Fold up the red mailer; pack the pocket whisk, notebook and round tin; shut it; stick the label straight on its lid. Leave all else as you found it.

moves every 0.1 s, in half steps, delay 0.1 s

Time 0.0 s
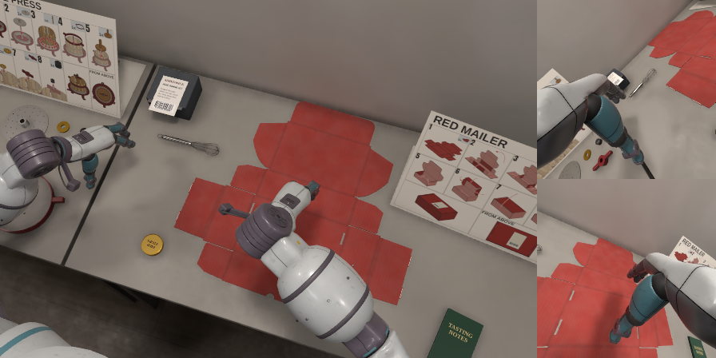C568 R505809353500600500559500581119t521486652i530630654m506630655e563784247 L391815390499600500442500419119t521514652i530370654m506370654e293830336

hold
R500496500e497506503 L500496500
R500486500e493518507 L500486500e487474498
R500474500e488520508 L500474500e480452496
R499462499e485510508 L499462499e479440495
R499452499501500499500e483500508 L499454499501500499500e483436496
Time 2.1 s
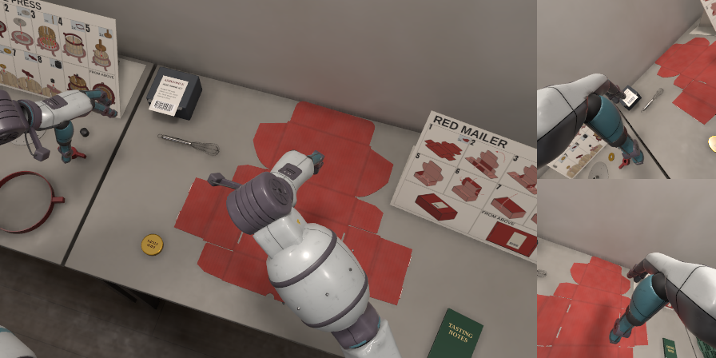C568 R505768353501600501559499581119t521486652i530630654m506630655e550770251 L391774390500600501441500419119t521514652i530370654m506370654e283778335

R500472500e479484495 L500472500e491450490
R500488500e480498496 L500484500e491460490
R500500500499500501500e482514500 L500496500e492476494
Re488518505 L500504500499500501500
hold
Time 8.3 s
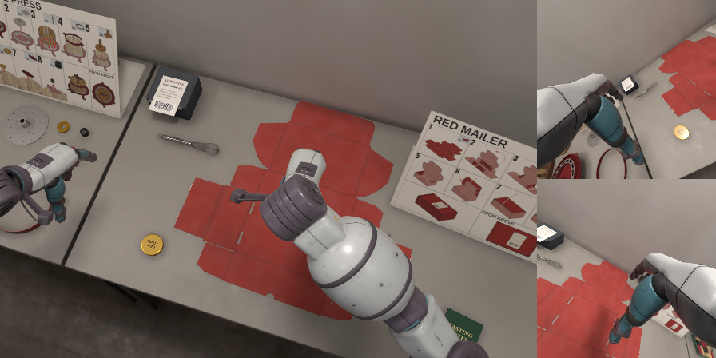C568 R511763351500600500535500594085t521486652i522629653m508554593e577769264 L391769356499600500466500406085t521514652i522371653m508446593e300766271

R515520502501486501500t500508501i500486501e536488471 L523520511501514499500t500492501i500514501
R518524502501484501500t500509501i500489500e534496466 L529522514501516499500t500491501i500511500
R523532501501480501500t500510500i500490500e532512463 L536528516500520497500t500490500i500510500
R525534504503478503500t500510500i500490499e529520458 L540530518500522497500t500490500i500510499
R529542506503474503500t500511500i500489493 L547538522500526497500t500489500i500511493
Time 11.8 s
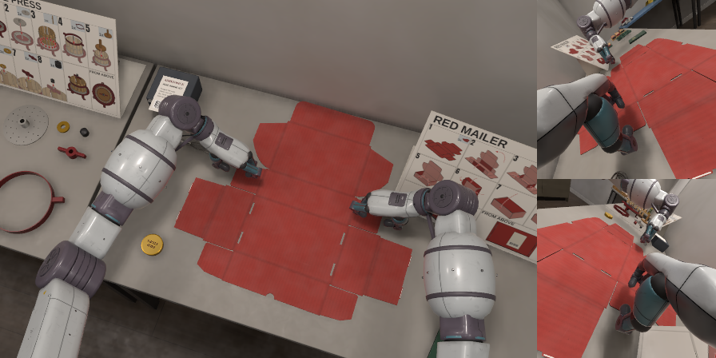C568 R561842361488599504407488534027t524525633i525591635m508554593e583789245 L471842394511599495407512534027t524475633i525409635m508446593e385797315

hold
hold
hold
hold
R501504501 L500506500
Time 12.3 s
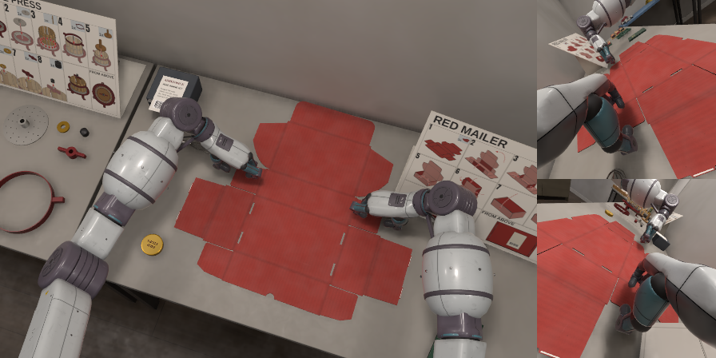C568 R561845362488599504407488534027t524525633i525591635m508554593e582790246 L471845395511599496407512533027t524475633i525409635m508446593e386797315

R501510501 L501510501
R500512500 L501512501
R500512500 L501510501
R501510501 L501510499
R501510501 L503512500
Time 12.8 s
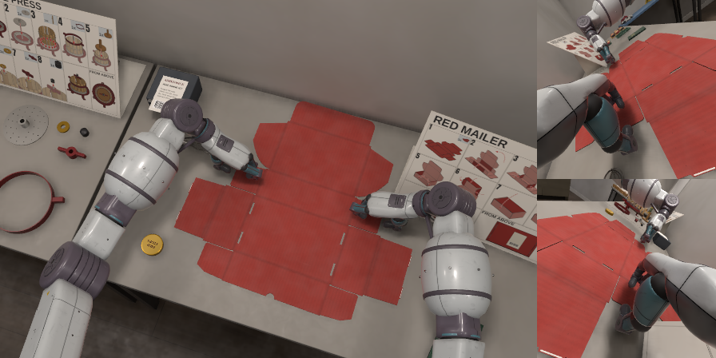C568 R561847362488599504407488534027t524525633i525591635m508554593e581791246 L471847395511599496407512533027t524475633i525409635m508446593e386798315

R501510501 L501512501
R500512500 L501510501
R500512500 L503510500
R500500500 L500498500
hold
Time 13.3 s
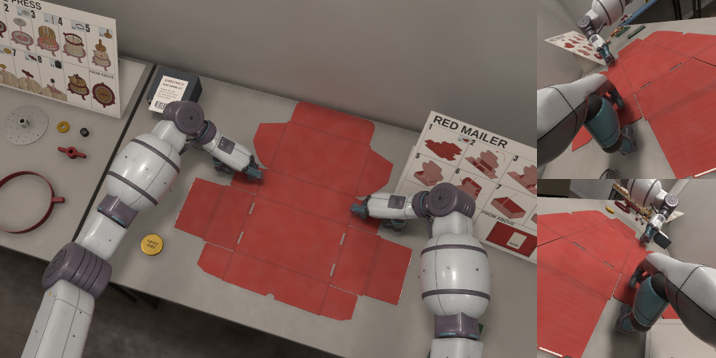C568 R561849362489599504407488534026t524526633i525591635m508554593e580791246 L471850395511599496407512534027t524475633i525409635m508446593e387798315

hold
hold
hold
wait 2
L500506500
R499500499 L501510501
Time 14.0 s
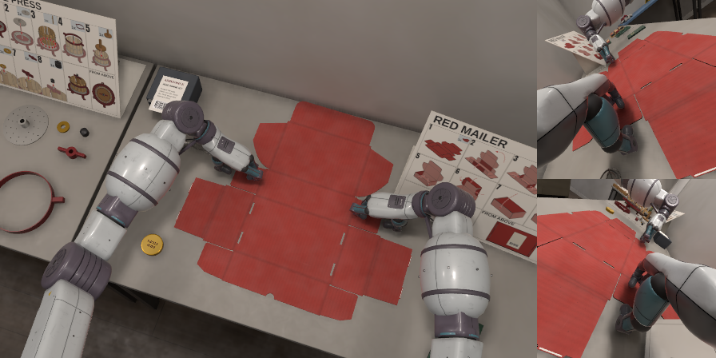C568 R561849363488599504407488534026t524526633i525591635m508554593e580791246 L471849395511599496407512533027t524475633i525409635m508446593e387798315

L501510501
L500500500
hold
hold
hold
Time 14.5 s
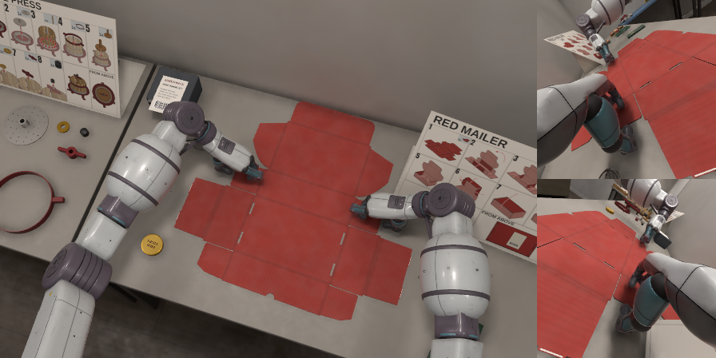C568 R561849362488599504407488534026t524526633i525591635m508554593e580791246 L471850395511599496407512533027t524474633i525409635m508446593e387798315

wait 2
R496504504 L507504499
R491506505 L513506499
R487506506 L516506497
R486504505 L514506495
R486504505 L514506495
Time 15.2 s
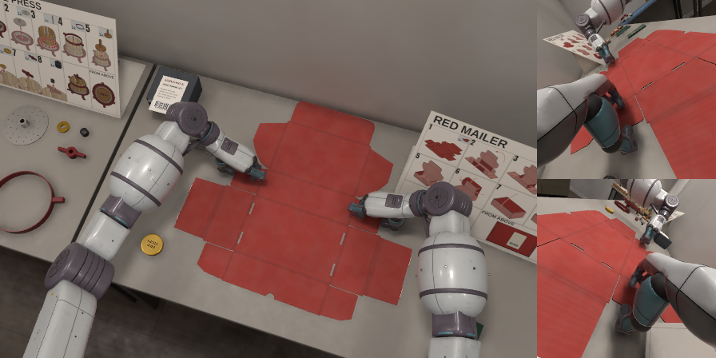C568 R560849363489599504407488534027t524525633i525591635m508554593e579791247 L474850394511599496406512533027t524475633i525409635m508446593e389798315

R484504506 L516504497
R484498506 L514498495
R486492505 L514492495
R487484504t500504498 L513484496t499496498
R486474505 L514474495t499495498
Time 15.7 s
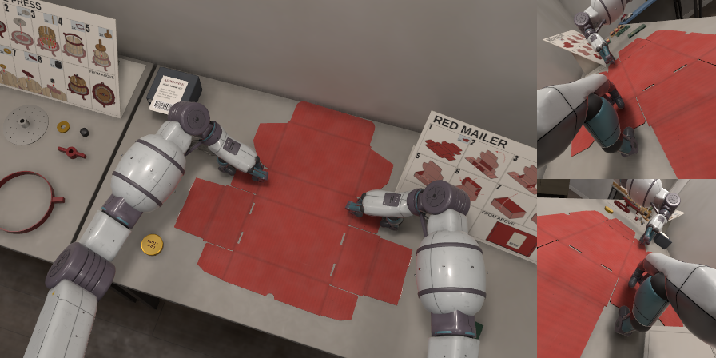C568 R559848364489599504407489534030t525522635i525591635m508554593e579791247 L475849394510599496406511533031t525478635i525409635m508446593e389798315

R481466506t499506497 L517466492t499494497
R474462507t498507496 L522464491t499493496
R470464508 L528466489t499492496
R467468511t499508496 L532468488t499492496
R464476514 L536474486t500492496
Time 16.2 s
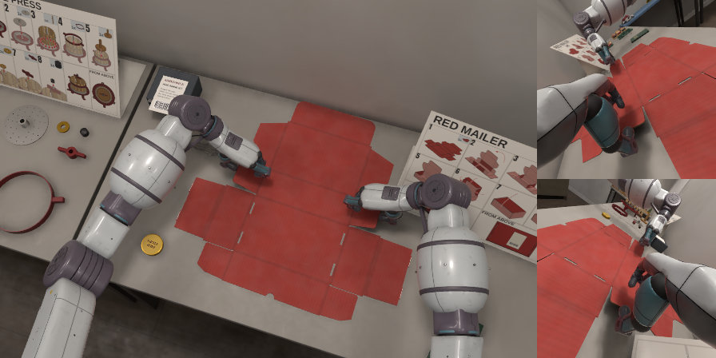C568 R556838364489599504407489534028t524524633i525591635m508554593e581789247 L477839393511599497406511533029t524477634i525409635m508446593e389797316

R462484515t499506498 L539482486497502497500
R461492514500498506500 L540492488497502494500
R460498515502498511500 L540498488495500491500
R457508518503500516500t500500502e484514506 L543508485492500485500t501500503
R457516518506500519500t500498503 L546516485491500481500t501502504
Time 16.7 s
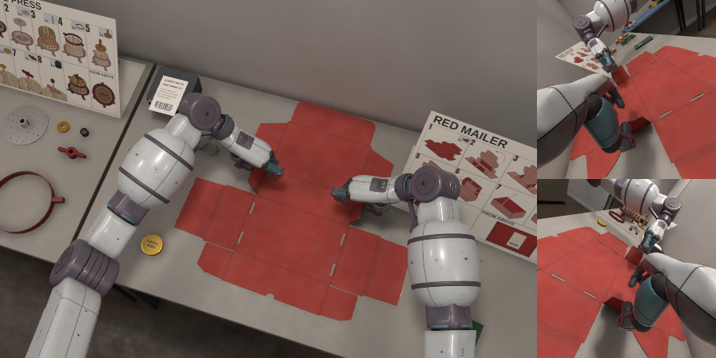C568 R546832368485599506407484533021t523531628i525591635m508554593e579789250 L487833390515599495407516533021t523469628i525409635m508446593e392796317

R457526518506500522500t500495505 L545526487491500478500t501504506
R457532518506500524500t501493506 L545532487491500478500t502508507
R458526519509500525500t501494505 L542524489493500477500t501506504
R461514514510500523500t501496503 L539514486493500477500
R466524507507500520500t500497502 L532524485493500480500t500503501
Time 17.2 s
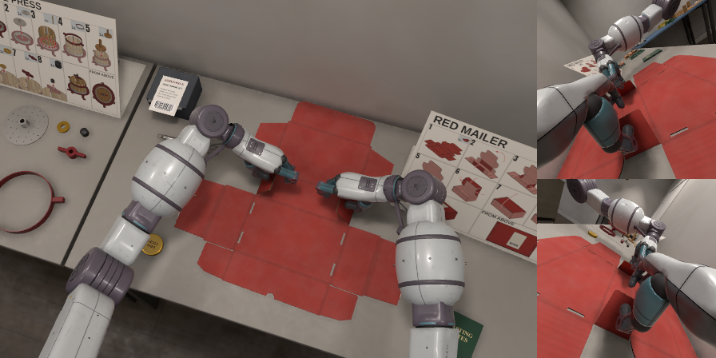C568 R535836373466593512412464531026t524526634i525591635m508554593e573795251 L499837386534593488412536532027t525475634i525409635m508446593e399803313

R474532507506500516500 L528532489495500483500
R480538507504500510500t500499500 L519536494496500487500
R487534506501500507500t500500499 L513534496t500500499
R493520504501500504500t500501499 L509520498t500499499
Rt500501499 L503510497500500500500
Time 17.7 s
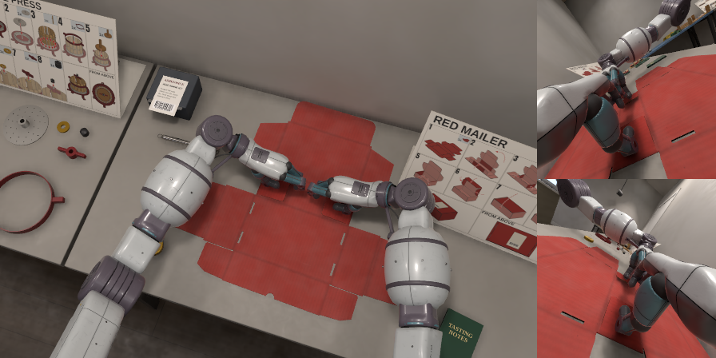C568 R529843375456588515417453530029t525523635i525591635m508554593e565801253 L504844384544589484417546530029t525477634i525409635m508446593e404807309

R497510500t500502499 Lt500498499
Lt500498499
Rt500502499 Lt500498499
R499504501 L503506500t500498499
R506488497499500499500t500501499 L494488503500500500500
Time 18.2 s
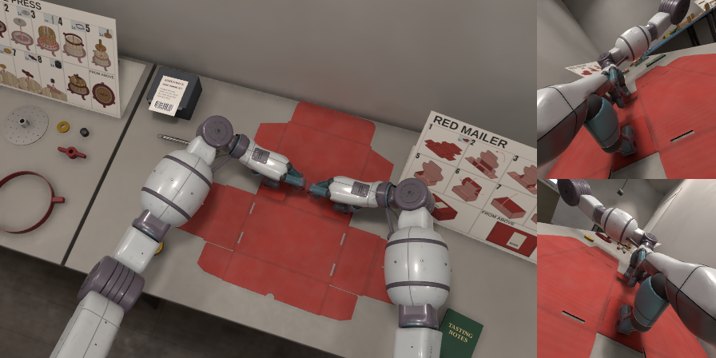C568 R529843374457589516416454530027t524525634i525591635m508554593e565801253 L504844383543589485416545530028t524475634i525409635m508446593e404807310

R516468494499500496500t500501499 L484468506500500503500e478488509
R529452490499500496500 L472452511501500504500
R536450486499500496500 L464450511501500504500
R545454484497500497500e536476489 L455456513501500504500t500501500
R551458481497500497500e538474485 L450458516
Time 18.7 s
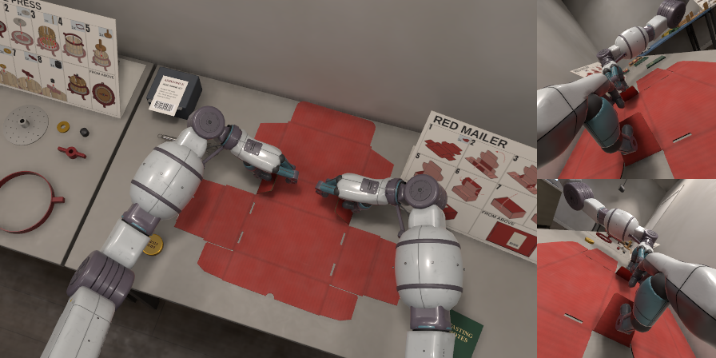C568 R535833372461591515415458531026t524526633i525591635m508554593e570798251 L498835386539591486414542531026t524474633i525409635m508446593e399804312

R552464472497500494500e541480474 L441464510501500504500
R550472457496500490500 L434472498504500510500
R549486440494500487500 L424486485505500514500
R548496430495498486500 L421494475503502516500
R549514423494498484500 L414512470503502516500
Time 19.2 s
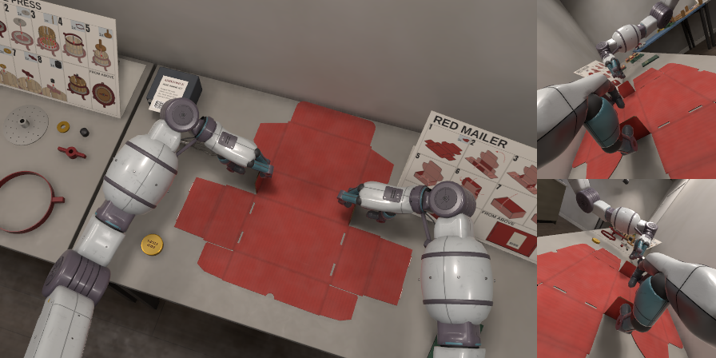C568 R549826360469594512411467532026t524526633i525591635m508554593e582793242 L480827386532594490411533532027t524475633i525409635m508446593e386802312

R551524419492500485500 L410526468503500516500
R551532419494500487500e544496426 L408532470503500516500
R549532423495500488500 L412532471504500513500
R546532432495500488500 L422532476502500511500
R541536441495498491500 L432536481502502511500
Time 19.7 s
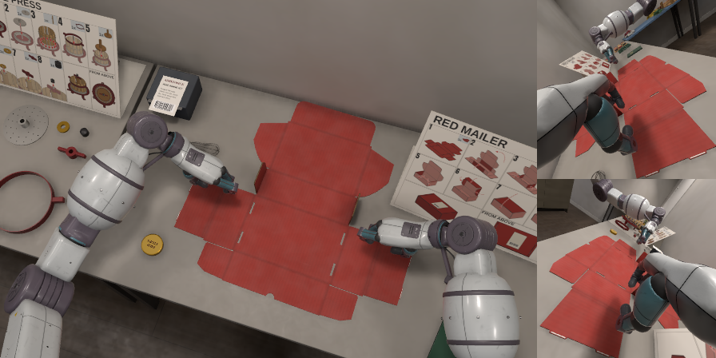C568 R563833339482598507408480534026t524526633i525591635m508554593e594793222 L456834378519598494408520533027t524475633i525409635m508446593e365804304

R540538458496498493500 L441540491501502510500
R541544468497500494500 L449544500501500507500
R537542478496500496500 L457542503
R528534483497500497500 L469532504500500503500e482496495
R518522490 L479522503
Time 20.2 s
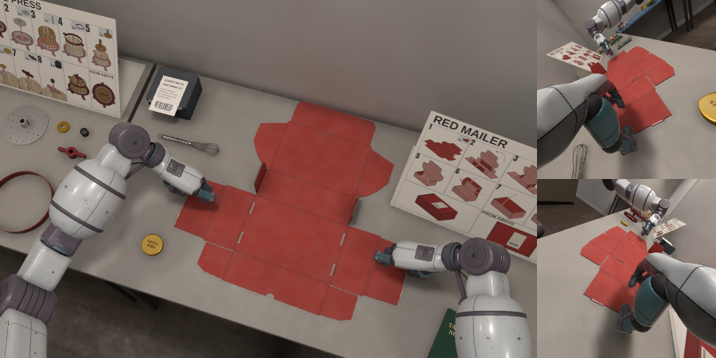C568 R573843329487599504407487533026t524526633i525591635m508554593e597793212 L441844377513599496407514533027t524475633i525409635m508446593e355805299

R512514492 L486516502500500503500
R506506497499500499500
hold
hold
hold
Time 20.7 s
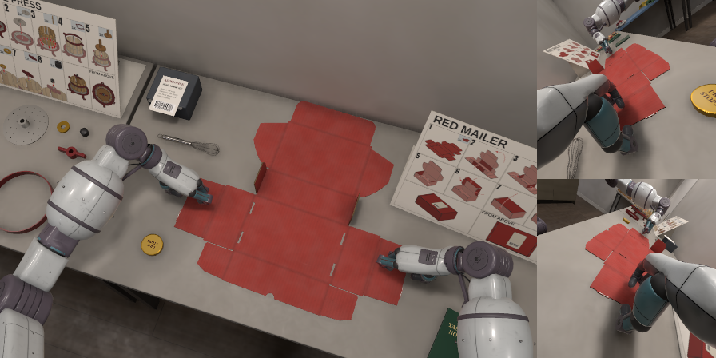C568 R575846328488599504407488534026t524526633i525591635m508554593e598794211 L439847377511599495407512533027t524475633i525409635m508446593e354805299

R497510500 L503510500
R494518500 L504518499
R491520502 L509520498
R490512504 L510512499
R487508504 L513508496
R487504504t500499501e500498500 L514506495t500500501
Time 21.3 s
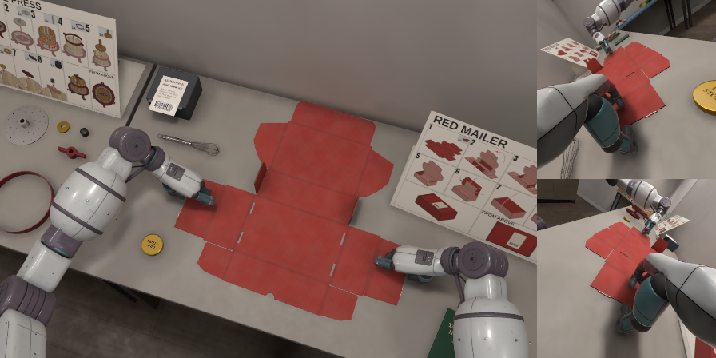C568 R574849328488599504407488534026t524526633i525591635m508554593e596795212 L440850377511599495407512534027t524475633i525409635m508446593e355806298

R486504505 L516506494
R486504505 L516504494
R487498504 L516500494
R490492504 L514494495
R490482504501500501500t501503499 L514484495t500496498
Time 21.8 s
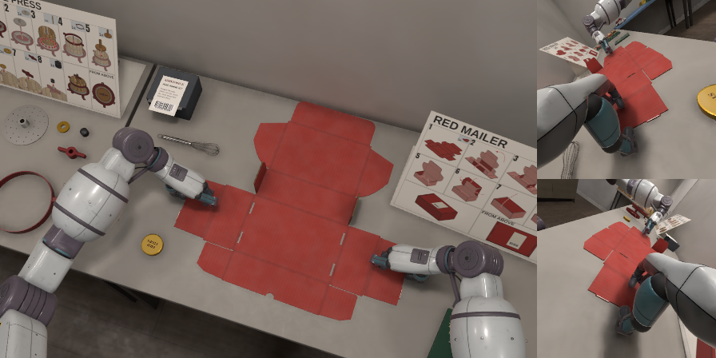C568 R572848329489599504407489534030t524523635i525591635m508554593e597795212 L442849376511599496406511533030t524477635i525409635m508446593e356806298

R488474505t500505498 L513474494
R484464506t499506497 L517466492t499494497
R477462507t499507496 L522464491t499493496
R474462510t499508495 L526462490
R470468511t499509495 L530466489499502499500t499492495
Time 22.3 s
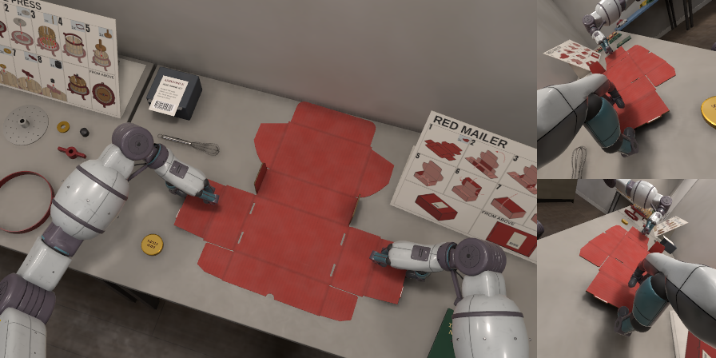C568 R571841329489599504407489534031t525521635i525591635m508554593e598793212 L444842376511599496406511533031t525478635i525409635m508446593e355804300

R465472512t499509496 L535472488t499492496
R463478512t498507497 L537478488t499493497
R462486515500498506500 L539486486497502494500
R462494515502500509500 L540494488498500491500
R465508515505500514500 L539508489494500487500t500498501
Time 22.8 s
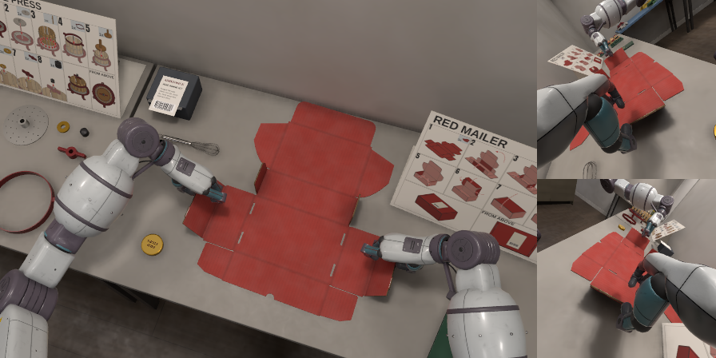C568 R564832332489599504407488534023t524529629i525591635m508554593e598791215 L450833373512599496407512534023t524471630i525409635m508446593e357803302

R467518514506500522500t499499503e484524501 L536516489491500481500t500501502
R470510514505500520500t500497504 L534512491491502481500t500503504
R470498514503498516500t500494506 L533500492492502485500t501505506
R471486515504498513500t501492507 L532488493495500488500t501507507
R477480510504500510500t501491507 L524480494496500490500t501509507
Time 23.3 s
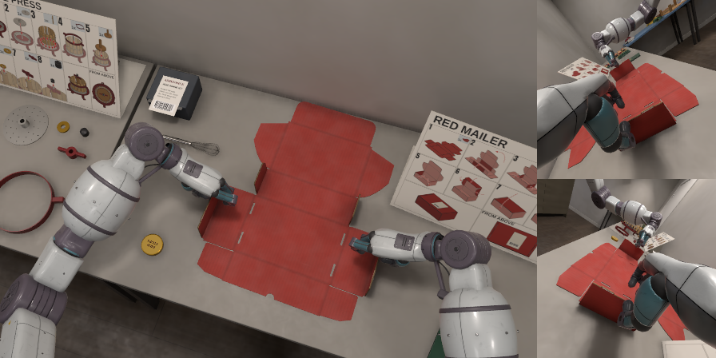C568 R555830335476597509409474533020t523532628i525591635m508554593e595795216 L459831370524597491409526533020t523467628i525409635m508446593e362807300

R506480495501500504500t500492506 L495482497497500494500t500508506
R531486478499500499500t500495504 L463486501499500501500t500506504
R529492460497500494500t500497502 L454492485503500506500t500504502
R506498446497500494500t500501498 L462498464503500506500t500500499
R481500434496500493500t501503497 L474502438502500509500t500497497
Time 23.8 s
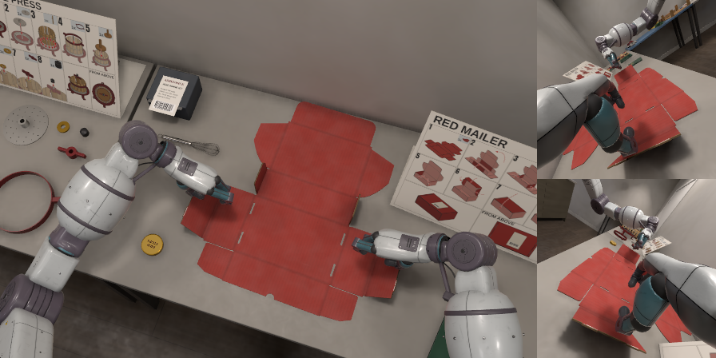C568 R556826332474596509410473533030t524522637i525591635m508554593e597794212 L456827368526596491410527533030t524478637i525409635m508446593e358807299

R463506426496500493500e525488435 L482504420502500509500
R455508423498500491500t500502498 L486508410502500509500t500498498
R457510425498500491500 L488512414502500509500
R463520441496500493500 L492524432501502507500
R471536459496498496500 L498538450500502506500
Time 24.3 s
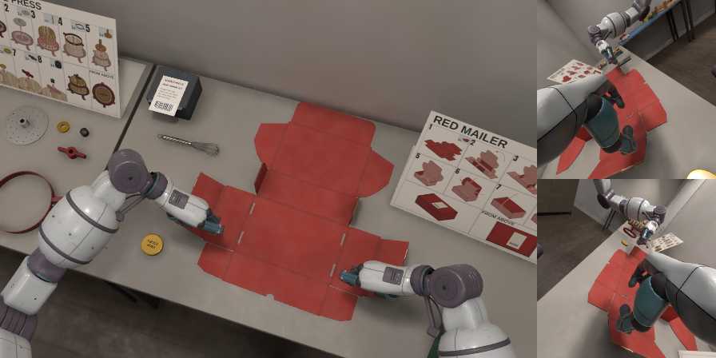C568 R548827312482598507408481534027t524525633i525591635m508554593e603791195 L450828348518598495408519533027t524475633i525409635m508446593e344809288

R478554479496498496500 L504556472498500507500
R485564492496500496500 L508564485500500506500
R486562499497500497500 L509562492501500504500
R489552499500500497500 L507550493501500504500
R493536498500500497500 L505536493
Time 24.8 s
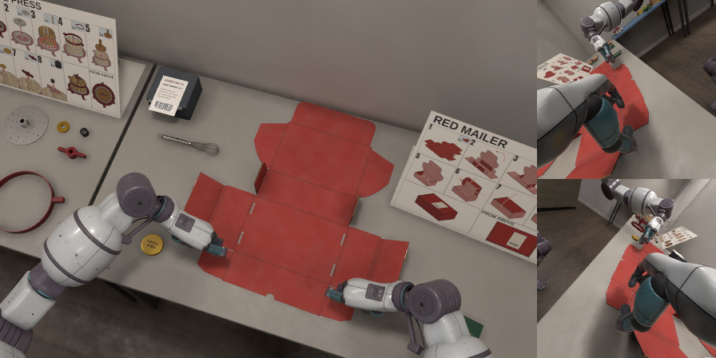C568 R542840307487599504407486534026t524526633i525591635m508554593e601795191 L451842340513599495407514534027t524475633i525409635m508446593e342812282

R496522498 L503522497501500501500
L501510499
R500504500
hold
hold
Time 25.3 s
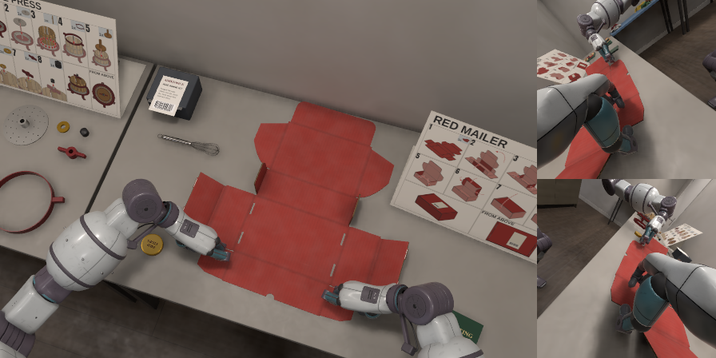C568 R541846306488599504407487534026t524526633i525591635m508554593e600797191 L452847339511599496407512534027t524475633i525409635m508446593e342814281

R497510500 L501510499
R497518500 L503520497
R494520500 L506520497
R494514503 L509512498
R490508504 L510508496
R487504504t500500501 L513508494
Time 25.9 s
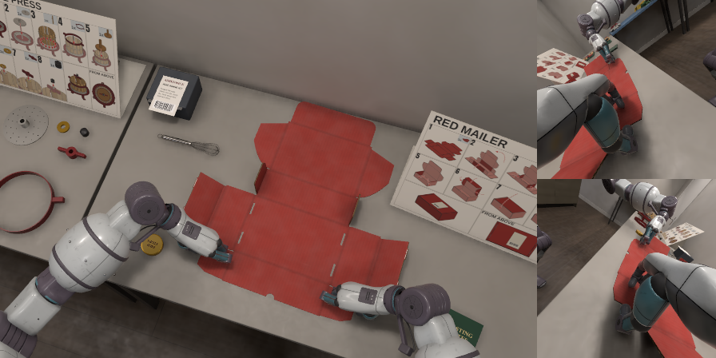C568 R540849307488599504407487534026t524526633i525591635m508554593e599798191 L453850339511599496407512534027t524475633i525409635m508446593e343815280

R486504505 L514508495
R484504506500500500500t500500501 L516506494
R486498505 L514500495
R487492504 L512494495t500497500
R487484504t499504498 L512486495t500495499
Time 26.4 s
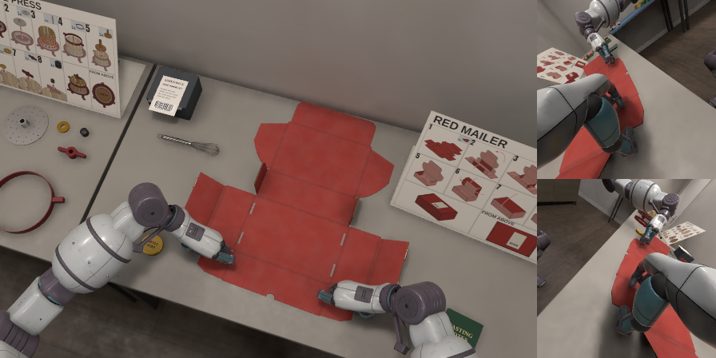C568 R538848307490599504407489534030t525522635i525591635m508554593e598799193 L454849338510599496406511534030t524478634i525409635m508446593e344815281

R487474504t499505497 L513476494
R483466505t499507496 L516468494t499493497
R478464506t498508495e503490516 L520464493t499491496
R473464508 L526464490t499490495
R468468510t498509495 L530468489t499490494
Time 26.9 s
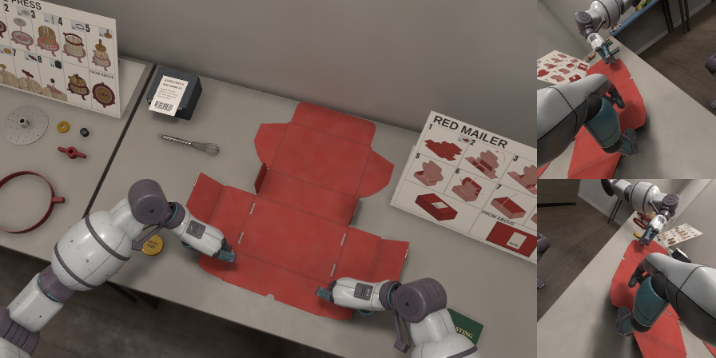C568 R537841308490599504407489534031t525521635i525591635m508554593e600796194 L456843338511599496406511534032t525480636i525409635m508446593e345814283

R464476511 L535474485t499489494
R463482512t499506498 L538482485497502497500t499491496
R462490515501498507500 L542492487497502494500
R461496516502500511500t500502502 L542498487495500491500t501497502
R458506516503500516500t500500503 L543508485492500485500t500500504
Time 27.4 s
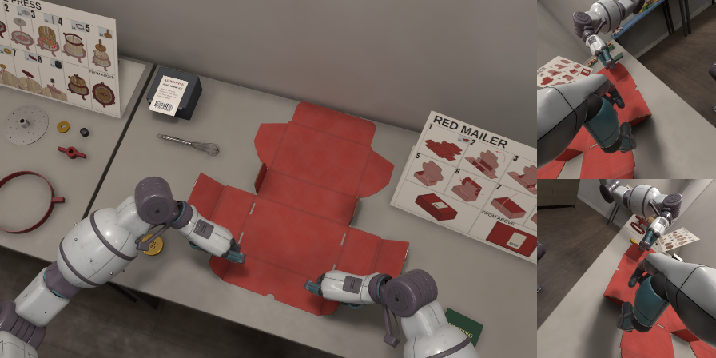C568 R529833310488599505407487534022t523530628i525591635m508554593e599796199 L463834335512599496407513534022t524469628i525409635m508446593e349814286

R457514518505500520500t500498505 L545516487491500481500t501502505
R457524518506500522500t501495506 L545524487491500478500t501506507
R458530516507500523500t501491507 L543528488491500475500t501508506
R459518518509500525500t501494503 L542516487493500477500t500506503
R461516514509500522500t500496502 L538518485493500477500t500505502
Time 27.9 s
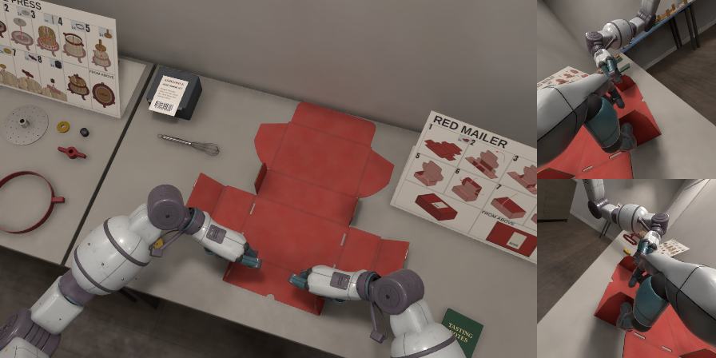C568 R518835315472596510410471533024t524528633i525591635m508554593e593804200 L475836331528595489410530532024t524471633i525409635m508446593e355821281

R466526509507500520500t500497501 L533526486493500480500
R473532508508500517500 L525534491495500483500
R481536506505500512500 L519536494498500489500
R486530505503500506500t500500499 L514530495497500494500t500500499
R493520504t500501499 L507518496
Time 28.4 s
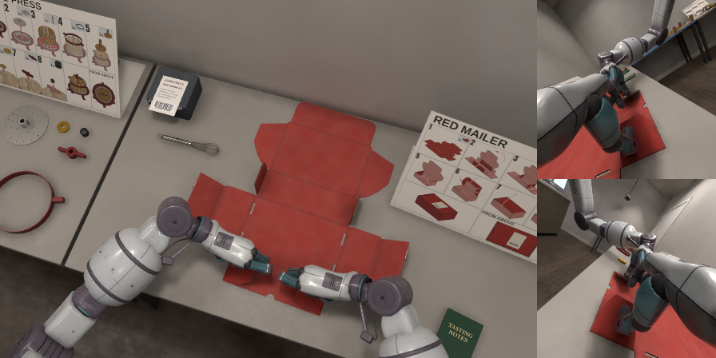C568 R509841318457589516416454530029t524523635i525591635m508554593e585814198 L484843328543589484416546531028t524476635i525409635m508446593e361828274

Re500500500 L503512497499500499500t500499499
R499508501500500503500
Rt501502499 Lt501499499
Lt501499499
R497504500 L501508499t501498499
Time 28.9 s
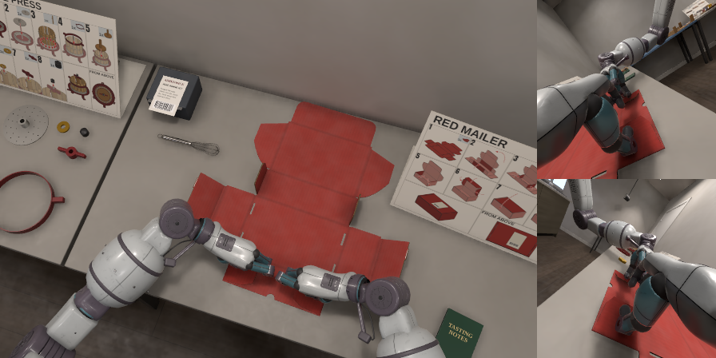C568 R509843318457589516417454530028t524524634i525591635m508554593e584814198 L484844327543589484416545531028t524476634i525409635m508446593e361828274

R506486497499500499500 L494490503500500500500
R516466494499500496500t500501499 L484470506500500503500
R527452492499500496500 L474454510501500504500
R533454486499500496500 L466452509501500504500
R543454485499500496500 L457454515
